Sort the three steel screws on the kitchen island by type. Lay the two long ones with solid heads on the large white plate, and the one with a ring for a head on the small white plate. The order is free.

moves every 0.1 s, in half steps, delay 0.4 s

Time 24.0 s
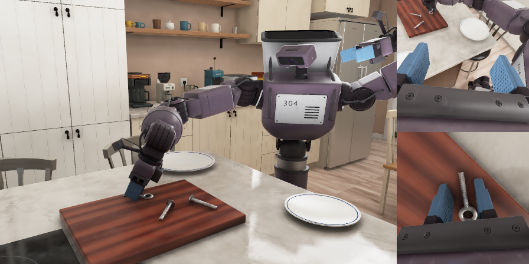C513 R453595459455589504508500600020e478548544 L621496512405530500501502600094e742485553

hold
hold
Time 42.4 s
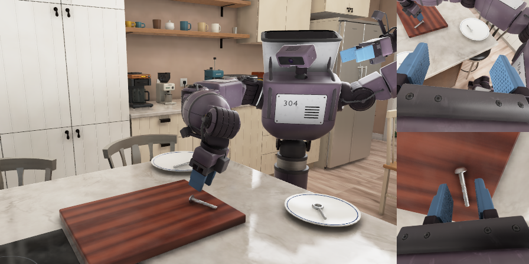C513 R500587447469593519553500585036e499536523 L621496512405530500501502600094e742485553

R500508500
hold
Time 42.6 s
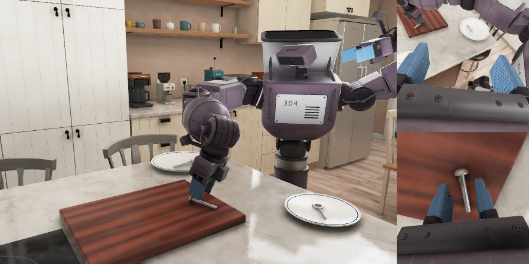C513 R500592447469593519553500585036e500540523 L621496512405530500501502600094e742486553

hold
hold
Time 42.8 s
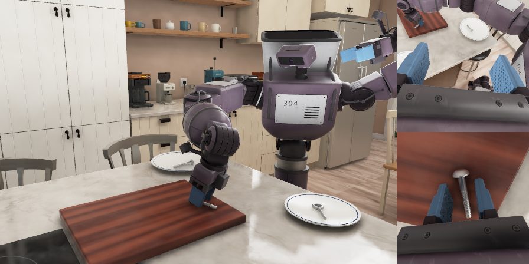C513 R500595447469593519553500585036e500541523 L621496512405530500501502600094e742486553

R500500500
R500500500500500500464
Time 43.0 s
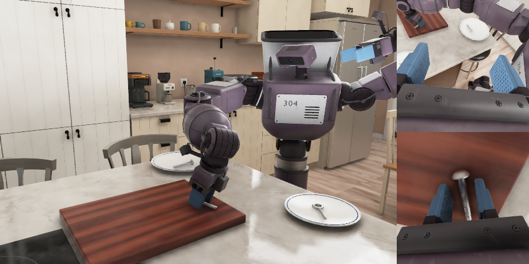C513 R500595447469593519553500585036e501541522 L621496512405530500501502600094e742485553

hold
hold
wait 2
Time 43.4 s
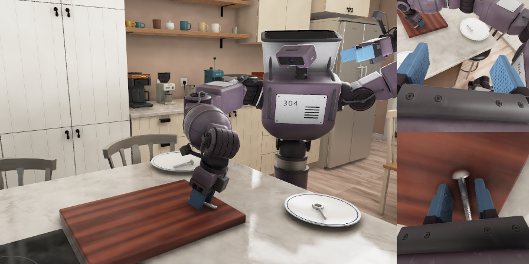C513 R500595447469593519553500585036e501541522 L621496512405530500501502600094e742485553

hold
hold
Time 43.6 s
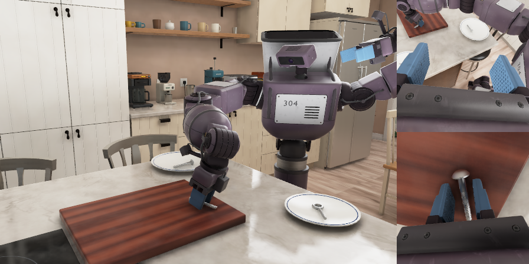C513 R500595447469593519553500585010e501541522 L621496512405530500501502600094e742486553

hold
R500492502
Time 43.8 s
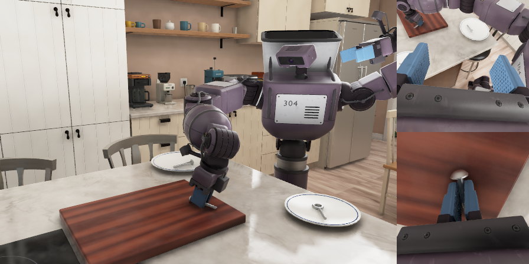C513 R500595447469593519553500585009e501541522 L621496512405530500501502600094e742486553

R500480504
R497456516
R491438533500498500500e457462528
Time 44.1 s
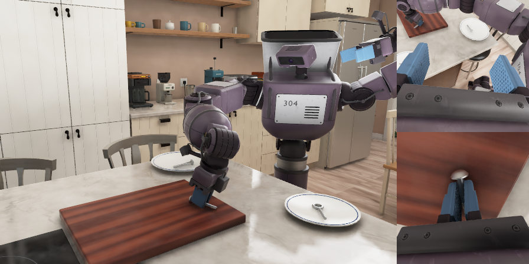C513 R500595447469593519553500585009e501541522 L621496512405530500501502600094e742485553

R484432561500492500500e431456550
R480438585500486500500e415462570
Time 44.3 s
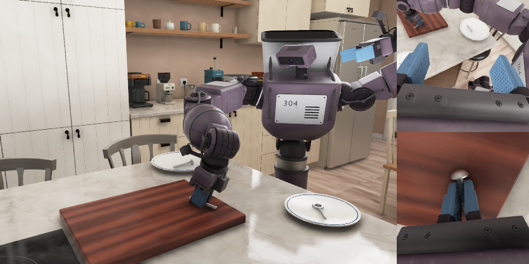C513 R500594447469593519553500585009e500540523 L621496512405530500501502600094e742486553

R477454598500476500500e412468586
R474466602502468498500e417470593
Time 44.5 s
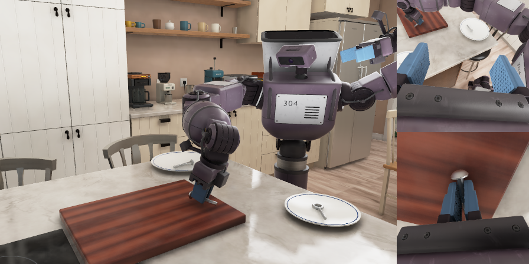C513 R499587450469593519552500585009e495536526 L621496512405530500501502600094e742485553

R474476606502464498500e424472599
R474486608500464500500e432472604
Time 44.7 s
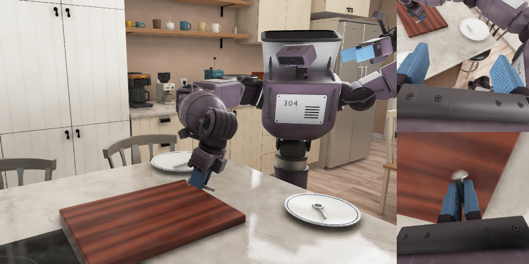C513 R498581456468593517549501587009e486532533 L621496512405530500501502600094e742485553

R474492610500466500500
R476496610502466498500
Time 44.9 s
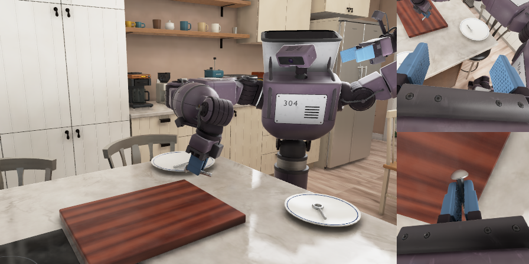C513 R495576469466593513537501593009e477528544 L621496512405530500501502600094e742485553

R476500608502464498500
R476504608500464500500
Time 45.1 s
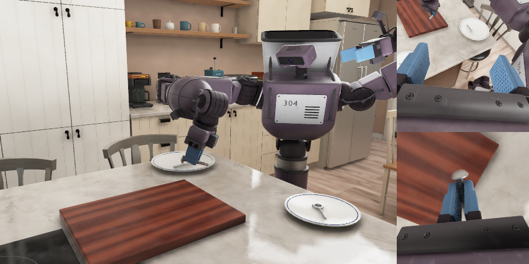C513 R492574481465593508524501597009e470525555 L621496512405530500501502600094e742485553

R476508608500464500500
R476512608502464498500
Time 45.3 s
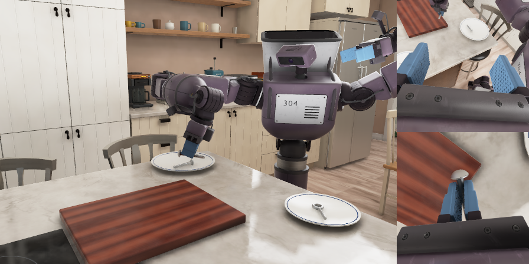C513 R490573493465594504511500599009e464522567 L621496512405530500501502600094e742485553

R476518606502464498500
R476522604500466500500
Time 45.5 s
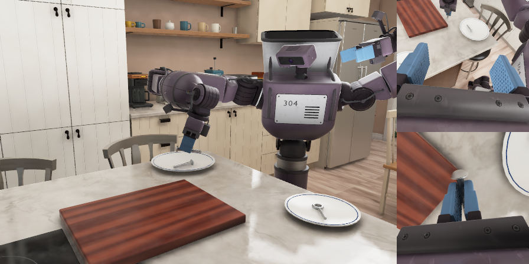C513 R487573505465594499498500600009e460518580 L621496512405530500501502600094e742485553

R476526604500466500500
R479528600500466498500
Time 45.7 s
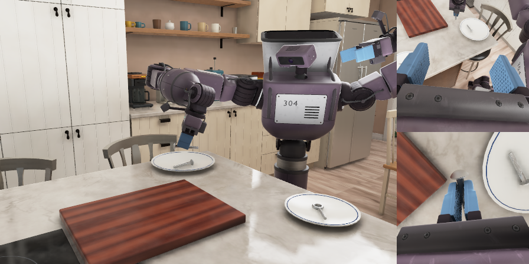C513 R485574514466594495487500599009e459513593 L621496512405530500501502600094e742485553

R482530585502474498500e534452586
R486530567502484500500e527470559
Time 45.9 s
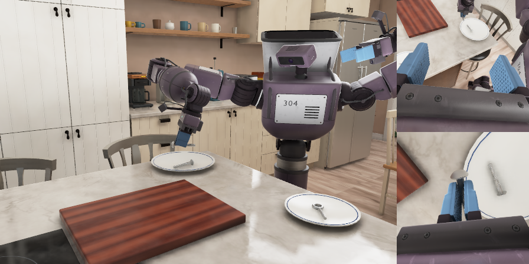C513 R483576525467594491474500597009e461507607 L621496512405530500501502600094e742485553

R490524543500492500500
R493516528
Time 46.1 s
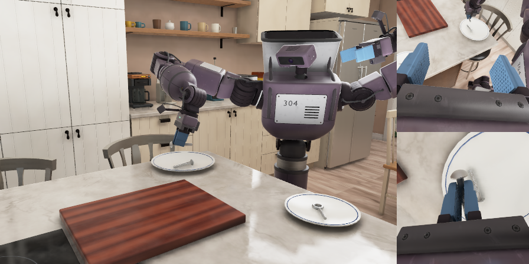C513 R480579537469594487462500592009e465499619 L621496512405530500501502600094e742485553

R497506512
hold
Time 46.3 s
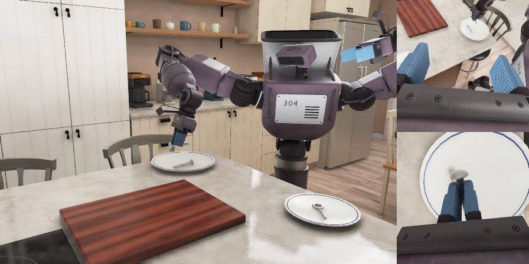C513 R479582546470594485454500589009e468496626 L622496512405530500501502600094e742485553

R500500500
hold
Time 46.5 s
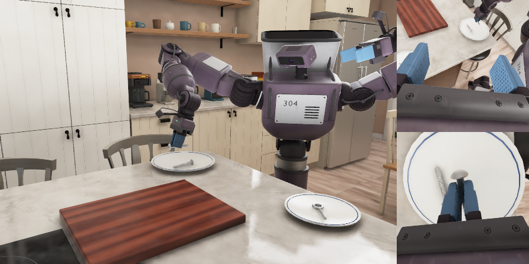C513 R478585551471594484452500588009e469494628 L621496512405530500501502600094e742486553

R500502500
R500514498
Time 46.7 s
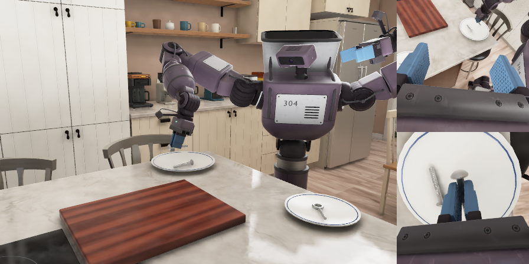C513 R477585551471594484452500588009e469494628 L621496512405530500501502600094e742486553

R498530496
R498542496
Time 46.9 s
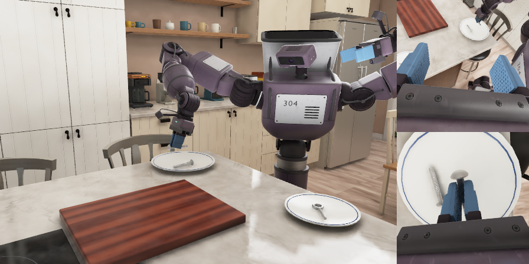C513 R477585551471594484452500588009e469494628 L621496512405530500501502600094e742486553

R500546496
R500538498
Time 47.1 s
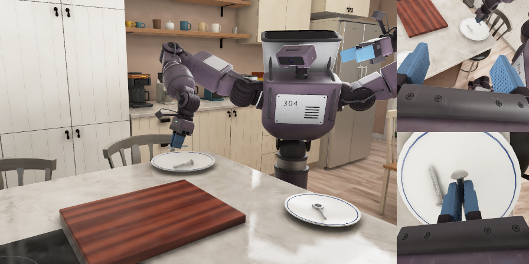C513 R478586551471594484452500588009e469495627 L621496512405530500501502600094e742486553

R500526500
R500514500
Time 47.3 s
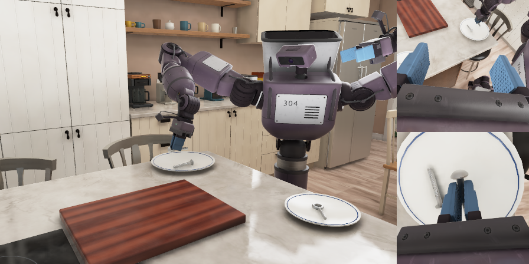C513 R477591550471594484452500588009e467496625 L621496512405530500501502600094e742486553

R500508500500500500527
hold
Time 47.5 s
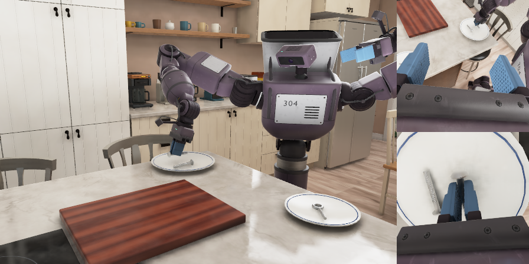C513 R477595550471594484452500588009e466498622 L621496512405530500501502600094e742486553

hold
hold
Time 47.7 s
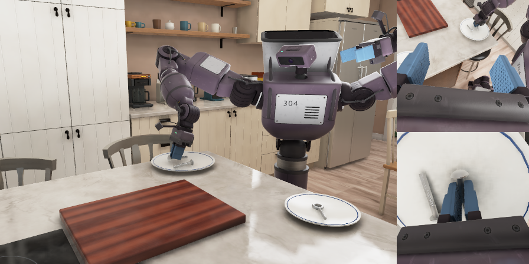C513 R477597550471594484452500588009e465499621 L621496512405530500501502600094e742486553

hold
hold
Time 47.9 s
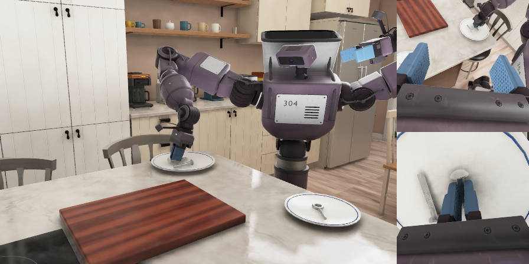C513 R477598550471594484452500588009e465499620 L621496512405530500501502600094e742486553

hold
hold
